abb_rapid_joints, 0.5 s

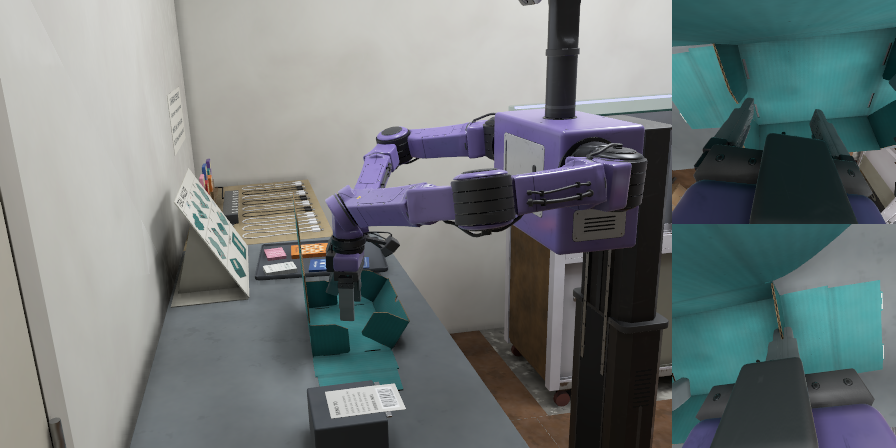R joints 85 40 78 108 -97 -84 102, 533 -125 49, 39 -2 -92, -5 -100 0, 2. L joints 94 24 76 89 -59 -90 71, 519 54 82, 1 -3 -100, -32 -95 3, 82. Torso joints 784. Base. Camera 701 1282 624, -12 -95 -28, -99 15 -6
T_ROB_R: MoveAbsJ [84.9,40.5,78.0,107.5,-97.4,-83.6,101.9], vmax, fine, tool0;
T_ROB_R: g_MoveTo 2.0;
T_ROB_L: MoveAbsJ [93.8,24.4,75.7,88.7,-59.4,-89.9,71.2], vmax, fine, tool0;
T_ROB_L: g_MoveTo 82.2;
Set_torso [783.8];
Set_base [0.0,0.0,0.0];

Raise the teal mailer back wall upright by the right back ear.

T_ROB_R: MoveAbsJ [84.6,40.2,78.0,106.5,-96.5,-83.3,100.9], vmax, fine, tool0;
T_ROB_R: g_MoveTo 0.0;
T_ROB_L: MoveAbsJ [91.5,34.0,84.2,95.1,-54.2,-102.7,19.6], vmax, fine, tool0;
T_ROB_L: g_MoveTo 91.6;
Set_torso [782.2];
Set_base [0.1,0.0,0.0];
